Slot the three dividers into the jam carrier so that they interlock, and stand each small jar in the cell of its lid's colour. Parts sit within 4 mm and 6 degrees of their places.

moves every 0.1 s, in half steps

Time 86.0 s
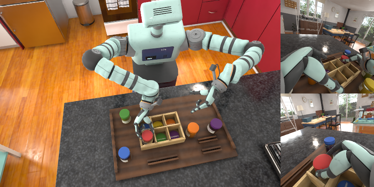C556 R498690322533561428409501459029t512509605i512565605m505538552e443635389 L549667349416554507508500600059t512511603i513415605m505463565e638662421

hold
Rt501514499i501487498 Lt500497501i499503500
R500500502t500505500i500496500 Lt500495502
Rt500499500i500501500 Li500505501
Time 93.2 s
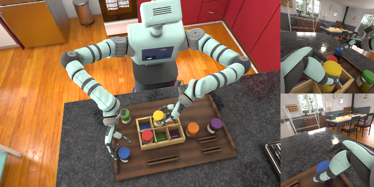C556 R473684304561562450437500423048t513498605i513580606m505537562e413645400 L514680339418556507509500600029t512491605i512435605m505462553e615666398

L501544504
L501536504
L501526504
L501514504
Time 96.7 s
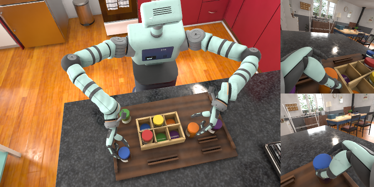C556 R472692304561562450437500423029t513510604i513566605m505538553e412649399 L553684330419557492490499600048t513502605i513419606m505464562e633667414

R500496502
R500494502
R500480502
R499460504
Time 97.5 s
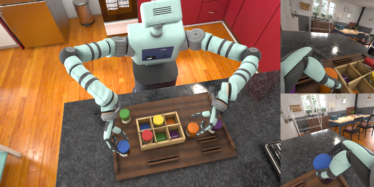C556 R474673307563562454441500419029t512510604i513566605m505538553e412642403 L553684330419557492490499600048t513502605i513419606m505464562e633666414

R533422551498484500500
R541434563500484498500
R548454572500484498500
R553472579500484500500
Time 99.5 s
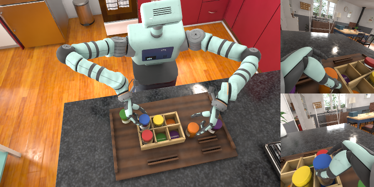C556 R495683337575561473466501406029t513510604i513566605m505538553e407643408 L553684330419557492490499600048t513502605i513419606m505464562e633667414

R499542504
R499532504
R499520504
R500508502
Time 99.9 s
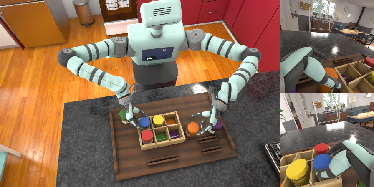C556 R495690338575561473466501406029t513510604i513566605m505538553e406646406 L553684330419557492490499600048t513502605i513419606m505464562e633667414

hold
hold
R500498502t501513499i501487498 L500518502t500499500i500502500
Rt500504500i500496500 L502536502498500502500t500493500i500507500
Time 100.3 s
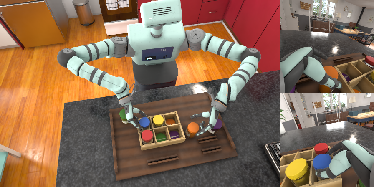C556 R495690338575561473466501406029t514510605i513565605m505538553e406647405 L553687330418557492490500600047t513502605i513420606m505464562e634668414

Rt500499500i500501500 L502536502t500490500i500511500
Rt500499500i500502500 L500526502500500500500t500490500i500510500
R500496502t500499500i500502500 L497512504t500491500i500510500
R500492502t500498500i500502500 L499502504t500491500i500504500
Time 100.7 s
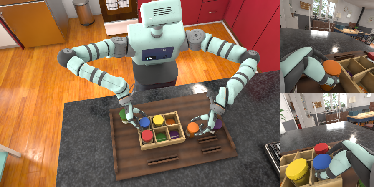C556 R495690338575561473466501406032t513508605i513568605m505538553e406647405 L553692330418557492490500600030t513491605i513432606m505464562e634671414

R500478502t500495500i500506500m500500501 Li500504500
R499462504t500490500i500511500m500499505e505480507 Lt500501499i500504499
R499444508500502498500i500511500 Lt501495499i501511498m500500498
R496430512498506498500m500500505 Lt501489498i502517497m500500497
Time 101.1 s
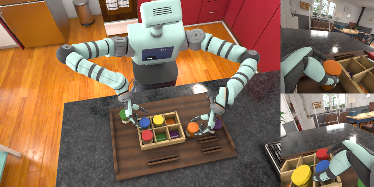C556 R495683338575560473465501406045t513500605i513577606m505537556e406643408 L554692330418557492490500600030t513491605i513433605m505464562e634671414

R495418521496508497500t499498500m500500505 Lt501486499i501515498
R491410533497510495500m500500505 Lt501482497i501517497m500500497
R488408541497510495500 Lm500500497
R487414547499508496500
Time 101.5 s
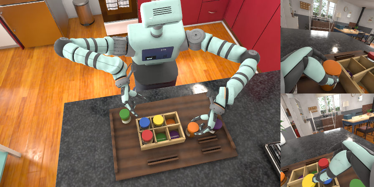C556 R493664344574558466458500409048t512497605i513580605m505537562e404638415 L554692330418557492490500600028t513490604i513435605m505464558e634671414

R487426547499508496500e491482533 Li502517497m500500497
R487440545499508496500
R490464539498506498500
R492486527498504498500 Lm500500498
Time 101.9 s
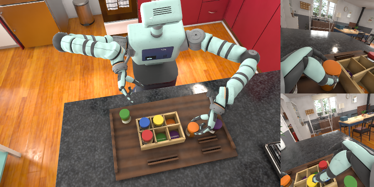C556 R490652353574555461453500412048t512498605i513580605m505537562e401636422 L554692330418557492490500600028t513490604i513435605m505464555e634671414

R496496516
R497498506
Lt501483498m500499499
hold
L500494502
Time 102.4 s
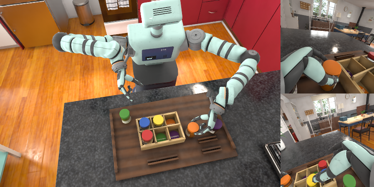C556 R489652354574555460453501412048t512498605i513580605m505537562e401636423 L553692330418557492490500600029t513490604i513435605m505463553e634671414

L500480502
L497462504
L495444505500504500500
L491428507500508500500
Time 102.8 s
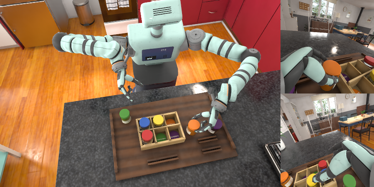C556 R489652354574555461453500412048t512498605i513580605m505537562e401636423 L553683330418557494492500600029t512490604i513435605m505463553e634668414

L476420515500510500500
L458422526500512500500
L440440535500512500500
L427464542500512502500e477480480
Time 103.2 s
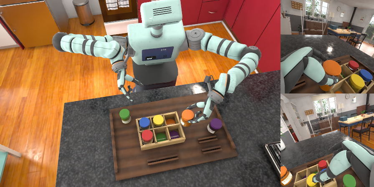C556 R489652354574555461453500412048t512498605i513580605m505537562e401636423 L542670336418557501501500600029t512490604i513435605m505463553e630662411

L429490540500512502500e480488483
L438510535500510500500e481500481
L458522526500508500500
L477524517500506500500
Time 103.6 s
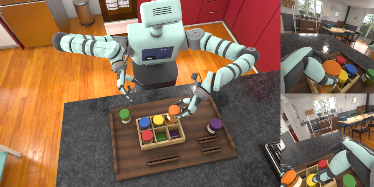C556 R489652354574554461453501412048t512498605i513580605m505537562e401636423 L531673342418557507508500600029t512490604i513435605m505463553e626661408

L493514509
Lt503482498
hold
hold
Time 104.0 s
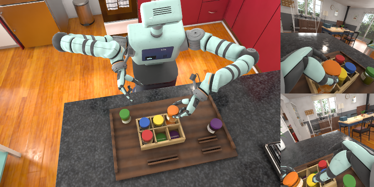C556 R489652354574555461453501412048t512498605i513580605m505537562e401636423 L530674343418557507509500600029t512490604i513435605m505463553e626662408

L500508500
L500520498502500502500
L502532500
L502542502
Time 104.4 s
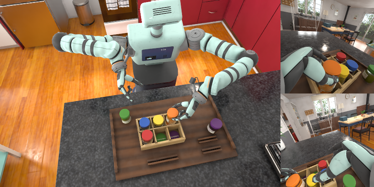C556 R489652354574555461453501412048t512498605i513580605m505537562e401636423 L530680342418556508509499600029t512490604i513435605m505463553e627664407

L500546502
L499542504
L499532504
L501522504
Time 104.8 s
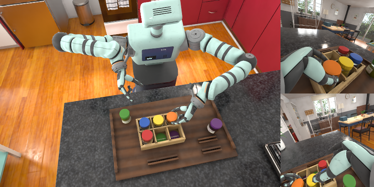C556 R489652354574555461453501412048t512498605i513580605m505537562e401636423 L530689342418556508509499600029t512490604i513435605m505463553e627669407

L502508502
hold
hold
L499496504
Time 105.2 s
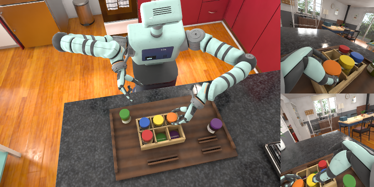C556 R489652354574555461453501412048t512498605i513580605m505537562e401636423 L530690342418556508509499600029t512490604i513435605m505463553e627670407

hold
Lt502487499i501513498
L500498502t500496500i500504500
Lt500501500i500499500
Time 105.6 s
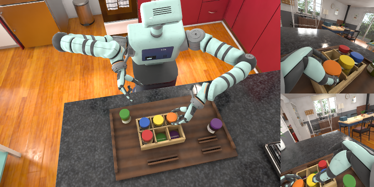C556 R489652354574555461453501412048t512498605i513580605m505537562e401636423 L530690342418556508509499600030t512491605i513434605m505463553e627670407

Lt500501500i500499500
Lt500502500i500498500
L500496502t500502500i500498500
L500492502t500505500i500493500m500500501
L499476504t500510500i500489500m500501505
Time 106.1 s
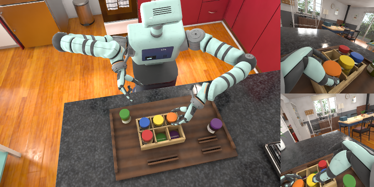C556 R489652354574555461453501412048t512498605i513580605m505537562e401636423 L530690342418556508509499600035t512494605i513431605m505463553e627670407

R504498503 L503456505500498500500i500489500m500500505
R518500501 L519440511498488500500t500505500m500500505
R537504495500500502500 L538432518498474500500m500500505
R560508489 L557430525500466500500
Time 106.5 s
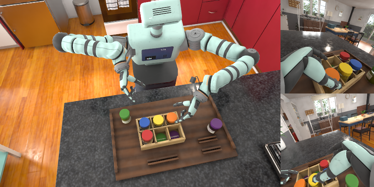C556 R493653353574555461453500412048t512498605i513580605m505537562e404634419 L534679343417556499499499600048t512502605i513420605m505463559e630663411

R579514486502498502500 L572434529500464502500m500500503
R592518482e578466439 L580442530500464502500
R596518480500498502500 L582446531500464500500
R598520480500498502500 L584448531500462500500
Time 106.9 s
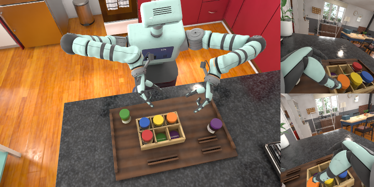C556 R512657349573557462454500411048t512498605i513580605m505537562e420627407 L551666349420555476471499596048t512502605i513420605m505463562e638655425

R598522480500498502500 L584452533500462500500
R596522480500498502500 L584456535500464498500
R596524480500498502500 L584458533500464498500
R596526480500498502500 L586460533500462500500
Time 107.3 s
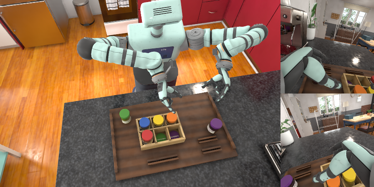C556 R534663344572559464455500411048t512498605i513580605m505537562e441626395 L570656355430555454445500584048t512502605i513420605m505463562e644650441

R596526480e602512469 L588464534500462500500
R596526480500498500500 L588468534500464500500
R594528480502498502500 L586472533500464500500
R592532480502498502500 L582482531500464498500
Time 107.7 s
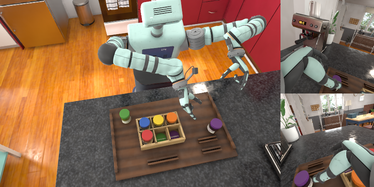C556 R556670340572560465456500410048t512498605i513580605m505537562e464629390 L591650361445554436424499565048t512502605i513420605m505463562e646649455

R588536479500498502500 L575492527500468498500
R580538482 L552506520500474500500
R567540484500498500500 L528516512500482500500
R546536489 L511512508500490498500
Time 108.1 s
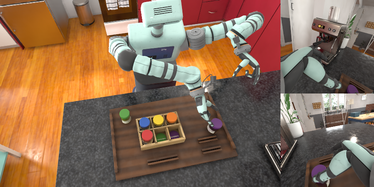C556 R574679335571562467458500409048t512498605i513580605m505537562e482639388 L604651365459554427413499549048t512502605i513420605m505463562e647649463

R523530493
R507516497498500500500 L496496501500500500500
R500504502 L496496501
hold
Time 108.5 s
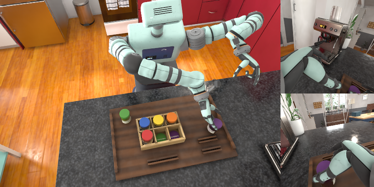C556 R578684334571562467458500409048t512498605i513580605m505537562e486642388 L604652365460554426412500548048t512502605i513420605m505463562e647649464

hold
hold
hold
R496496501
R494496501 L496496501
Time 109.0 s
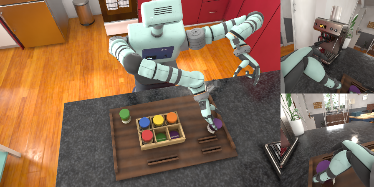C556 R578684334571562467458500409048t512498605i513580605m505537562e486642388 L604652365460554426412500548048t512502605i513420605m505463562e647649464

hold
R496496501
hold
hold
R498512502t500504500i500495500
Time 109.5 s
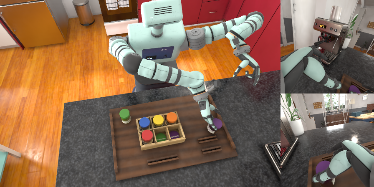C556 R578684334571562467458500409048t512498605i513580605m505537562e486642388 L604652365460554426412500548048t512502605i513420605m505463562e647649463

R498530502500498500500t500510500i500489500
R498532502t500511500i500489500
R497526504t500510500i500489500
R497512504t500509500i500496500
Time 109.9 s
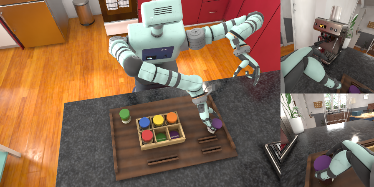C556 R578690334572562468459500409034t512507605i513570606m505537562e486646386 L604652365460555426412500548048t512502605i513420605m505463562e647649463

R497502504t500508500i500495500
Rt500499500
Rt501505500i501490499m500500498
Rt500511498i501483497m500500497
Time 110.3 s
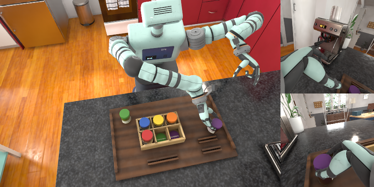C556 R578691334572562468459500409030t513509605i513567606m505537562e486646386 L604652365460554426412500548048t512502605i513420605m505463562e647649463

Rt500514498
Rt500517497i501483496m500500497
Rt500518498i502483497m500500497
R498488502
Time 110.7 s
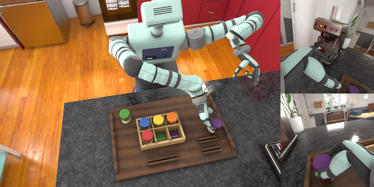C556 R578691335572562468459500409029t513509605i512564605m505537558e486646386 L604652365460554426412500548048t512502605i513420605m505463562e647649463

R498472502i502484497m500500497
R486456500500504500500
R466444499500512500500
R444442498500518498500t503518498m500500498
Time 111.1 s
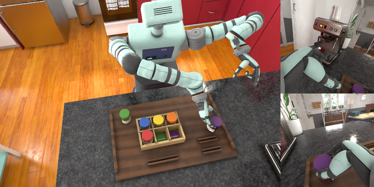C556 R575684334570562465455500411029t511509605i513565605m505537555e484641388 L604652365460554426412500548048t512502605i513420605m505463562e647649463

R424450495500522500500
R412458493500524500500
R406464490500524500500m500501498
R406470490500524500500
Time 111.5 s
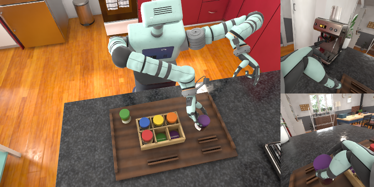C556 R557675331564562453441500419029t512509605i513565605m505537554e473632390 L604652365460554426412500548048t512502605i513420605m505463562e647649463

R404476490500524500500
R408482490500524500500
R414488491500522502500
R430498493500518502500
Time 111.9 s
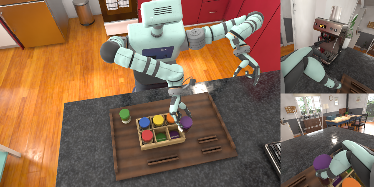C556 R537672329555562443428500431029t512509605i513565605m505538552e462627392 L604652365460554426412500548048t512502605i513420605m505463562e647649463

R452508497500514500500
R474510500500508500500
R488504500
R496498501500502500500
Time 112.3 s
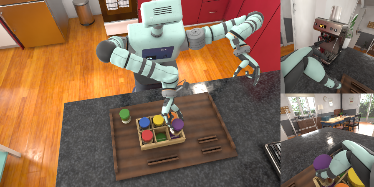C556 R531674328551562440424500435029t512509605i513565605m505538552e459627392 L604652365460554426412500548048t512502605i513420605m505463562e647649464

hold
hold
hold
R494506501500500498500
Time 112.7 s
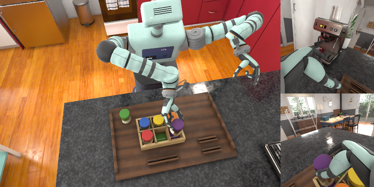C556 R530674328550562440423500436029t512509605i513565605m505538552e460627392 L604652365460554426412500548048t512502605i513420605m505463562e647649463

R492520501499500496500
R494534501
R496542501
R497544504
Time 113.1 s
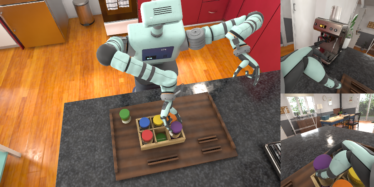C556 R530680327552560439423501436029t512509605i513565605m505538552e460630390 L604652365460555426412500548048t512502605i513420605m505463562e647649463

R497544504
R497532504
R497520504
R497508504
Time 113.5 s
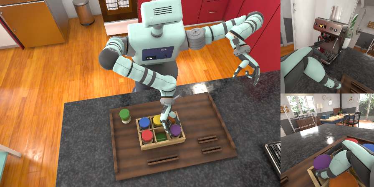C556 R530690327551561439423501436029t512509605i513565605m505538552e461633387 L604652365460554426412500548048t512502605i513420605m505463562e647649463

hold
hold
hold
R498498502t501509499i501491499
R498500502t499500500i500499500 L494498501
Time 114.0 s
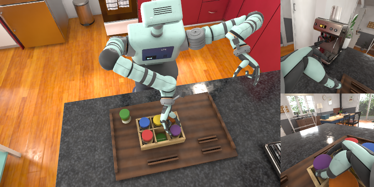C556 R530690328552560439423501436030t513509605i513565605m505538552e461634387 L604652365460554426412500548048t512502605i513420605m505463562e647649463

Rt500499500i500501500 L480500499500504498500
R496498501t500499500i500502500 L460502498500510498500
R496496501t500498500i500502500 L436504494500518498500
R498490502t500498500i500503500 L416508491500522498500
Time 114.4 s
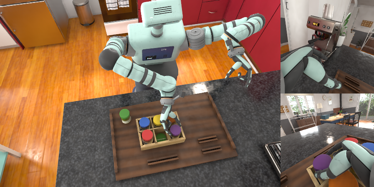C556 R530690328551561439423501436034t513506605i513567605m505538552e461634387 L594654364454555431417501556048t512502605i513420605m505463562e647649458

R498476502t500492500i500510500m500499504 L403510489501526496500e490494432
R494460501t500489500i500513500m500499505 L395512488503528496500e483492423
R481446495498500498500t500493500 L392512490503528496500e478494418
R464436486m500500505 L392512490500530498500
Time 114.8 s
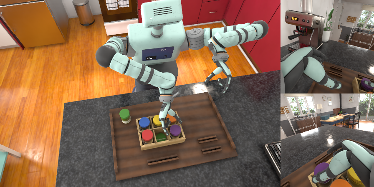C556 R527681326552560439423501436049t513497605i513580605m505537557e458631389 L571657361442558442430502572048t512502605i513420605m505463562e643648442

R443432477498500498500t500501500m500500505 L395512488500530498500
R430436471 L395514488503528496500
R424438466496500499500m500500503 L393516488503528496500
R422442466496500497500 L395514488500528498500
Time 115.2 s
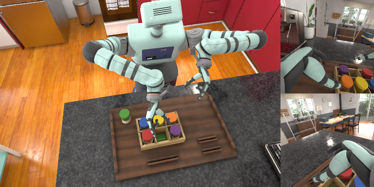C556 R512668319553558438423501436048t513498605i513580605m505537562e444627393 L547661359433560457447502585048t512502605i513420605m505463562e635648423

R420444466496500497500 L397516488500528498500
R420446466 L395516488500528498500
R418448465496500499500 L395516486501528496500
R418452465496500497500 L397518486501530496500e432512439
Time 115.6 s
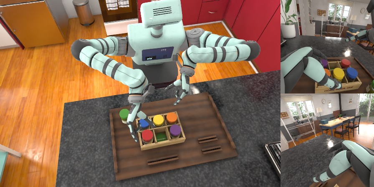C556 R495656311554556437424501435048t513498605i513580605m505537562e431628398 L524666356427563473467502594048t512502605i513420605m505463562e621650407

R422460466496500497500 L397520488500528498500e431514445
R430470469 L399520489502528498500
R447484478498500500500 L399520487502528498500
R466496487 L399522487500528498500
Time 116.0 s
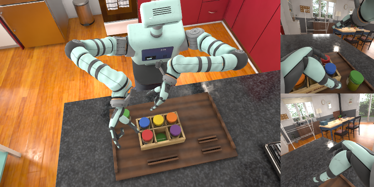C556 R481652305554555437424501435048t513498605i513580605m505537562e423631401 L501671353425565490488501599048t512502605i513420605m505463562e606653396

R483500493 L399526487500528498500
L403528487500528498500
R501496504498500500500 L411530489500526498500
R503496505 L421532488500524500500
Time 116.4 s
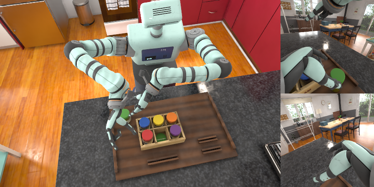C556 R479652304555555436424500435048t513498605i513580605m505537562e422632401 L479678351426567506509500600048t512502605i513420605m505463562e588658389

L445532492500518500500
L468528495500512500500
L488516498
hold
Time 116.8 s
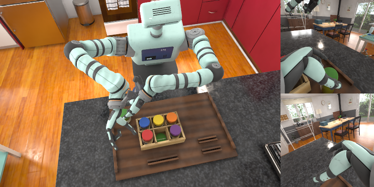C556 R479652304555554436424500435048t513498605i513580605m505537562e422632401 L472684350427567512516500599048t512502605i513420605m505463562e580663387

hold
hold
hold
hold
R504498503 L506496503
